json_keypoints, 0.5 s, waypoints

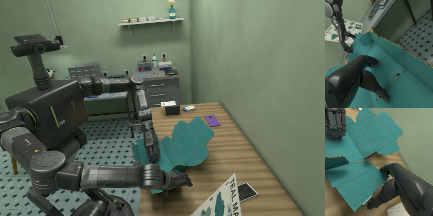R 635 -102 903, 4 8 -100, 45 89 9, 96, tips 15 -12 123, 20 108 123, 4 106 126, -13 107 122, -27 103 103. L 442 134 863, 18 4 -98, -36 93 -3, 96, tips 13 13 122, 21 -106 124, 4 -109 125, -13 -107 122, -28 -104 103. Base. Camera 805 -614 1548, -32 84 -44, 95 31 -8
{"right": {"points": [629.6, -111.1, 1022.1, 608.9, -153.5, 897.4, 661.1, -50.4, 907.7], "thumb": [14.8, -12.2, 123.0], "index": [20.0, 108.0, 123.3], "middle": [3.8, 106.5, 125.6], "ring": [-12.7, 107.3, 122.0], "little": [-27.5, 102.5, 103.2]}, "left": {"points": [420.0, 129.5, 980.8, 420.9, 188.6, 861.4, 462.3, 80.3, 864.4], "thumb": [12.5, 12.8, 122.0], "index": [21.0, -106.2, 123.8], "middle": [3.6, -109.3, 124.5], "ring": [-12.6, -106.7, 121.6], "little": [-28.2, -103.7, 102.6]}, "base": [0.0, 0.0, 0.000]}

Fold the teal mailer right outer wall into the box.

{"right": {"points": [585.3, -150.8, 1021.0, 565.3, -193.0, 896.3, 614.1, -88.6, 906.8], "thumb": [14.9, -12.4, 123.3], "index": [21.0, 105.0, 124.3], "middle": [4.3, 104.4, 125.8], "ring": [-12.6, 107.2, 122.0], "little": [-28.0, 104.8, 101.8]}, "left": {"points": [420.2, 132.1, 970.6, 419.2, 193.2, 852.2, 460.7, 84.9, 852.7], "thumb": [14.8, 11.2, 122.9], "index": [20.6, -104.5, 125.0], "middle": [3.6, -105.8, 125.9], "ring": [-12.6, -107.3, 121.9], "little": [-28.3, -104.0, 102.5]}, "base": [-0.1, -0.1, 0.000]}
